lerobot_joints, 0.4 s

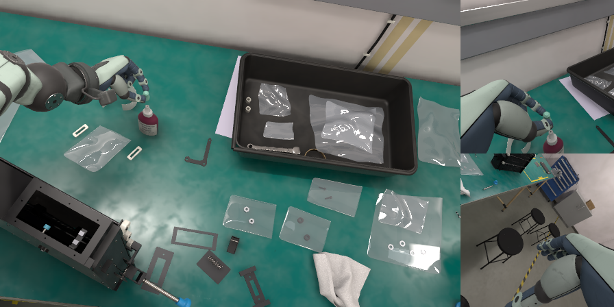R joints 149 -9 47 71 51 -34 -6, 561 24 333, 0 0 -100, 100 0 0, 81, tips 13 -10 103, 18 89 104, 3 90 105, -11 90 102. L joints 144 29 -70 105 -35 19 45, 367 664 154, 62 -5 -78, -8 -100 -1, 2, tips 12 -29 104, 13 -50 105, 5 -38 54, -9 -36 48. Torso joints 621. Camera 464 262 883, 9 39 -92, 99 9 14
{"right_j1.pos": 148.7, "right_j2.pos": -8.8, "right_j3.pos": 46.9, "right_j4.pos": 70.9, "right_j5.pos": 50.9, "right_j6.pos": -34.5, "right_j7.pos": -6.3, "right_grip.pos": 100, "right_thumb_x.pos": 12.5, "right_thumb_y.pos": -10.3, "right_thumb_z.pos": 103.3, "right_index_x.pos": 17.8, "right_index_y.pos": 89.0, "right_index_z.pos": 104.3, "right_middle_x.pos": 3.3, "right_middle_y.pos": 89.6, "right_middle_z.pos": 105.3, "right_ring_x.pos": -10.6, "right_ring_y.pos": 89.9, "right_ring_z.pos": 102.2, "left_j1.pos": 144.2, "left_j2.pos": 29.2, "left_j3.pos": -69.6, "left_j4.pos": 105.0, "left_j5.pos": -35.5, "left_j6.pos": 18.9, "left_j7.pos": 45.4, "left_grip.pos": 3, "left_thumb_x.pos": 12.4, "left_thumb_y.pos": -29.0, "left_thumb_z.pos": 104.2, "left_index_x.pos": 13.3, "left_index_y.pos": -50.4, "left_index_z.pos": 105.0, "left_middle_x.pos": 5.3, "left_middle_y.pos": -37.7, "left_middle_z.pos": 54.5, "left_ring_x.pos": -8.9, "left_ring_y.pos": -36.0, "left_ring_z.pos": 47.9, "t1.pos": 620.7}

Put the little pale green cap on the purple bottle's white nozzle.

{"right_j1.pos": 148.6, "right_j2.pos": -8.7, "right_j3.pos": 46.8, "right_j4.pos": 70.9, "right_j5.pos": 50.8, "right_j6.pos": -34.4, "right_j7.pos": -6.4, "right_grip.pos": 100, "right_thumb_x.pos": 12.5, "right_thumb_y.pos": -10.3, "right_thumb_z.pos": 103.3, "right_index_x.pos": 17.8, "right_index_y.pos": 89.0, "right_index_z.pos": 104.3, "right_middle_x.pos": 3.3, "right_middle_y.pos": 89.6, "right_middle_z.pos": 105.3, "right_ring_x.pos": -10.6, "right_ring_y.pos": 89.9, "right_ring_z.pos": 102.2, "left_j1.pos": 145.9, "left_j2.pos": 35.1, "left_j3.pos": -73.9, "left_j4.pos": 103.3, "left_j5.pos": -42.7, "left_j6.pos": 18.5, "left_j7.pos": 36.9, "left_grip.pos": 0, "left_thumb_x.pos": 13.4, "left_thumb_y.pos": -35.7, "left_thumb_z.pos": 102.3, "left_index_x.pos": 14.2, "left_index_y.pos": -44.6, "left_index_z.pos": 103.0, "left_middle_x.pos": 5.2, "left_middle_y.pos": -37.8, "left_middle_z.pos": 54.5, "left_ring_x.pos": -8.9, "left_ring_y.pos": -36.0, "left_ring_z.pos": 47.8, "t1.pos": 620.7}
